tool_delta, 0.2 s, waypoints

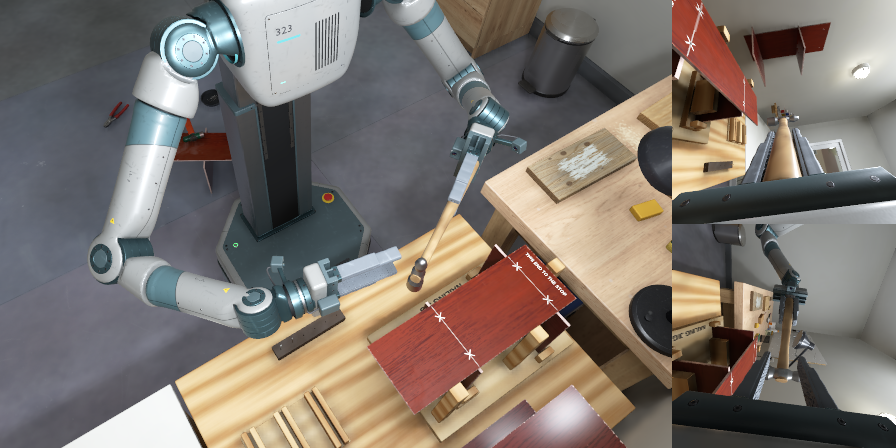R 129 876 457, 92 0 40, 0 -100 0, 50. L 260 873 591, -42 -2 -91, 1 -100 1, 32. Base. Camera 1987, 3 85 52, 100 -3 0

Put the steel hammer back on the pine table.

R501500538501498499500 L500502500498500500490 B500500500
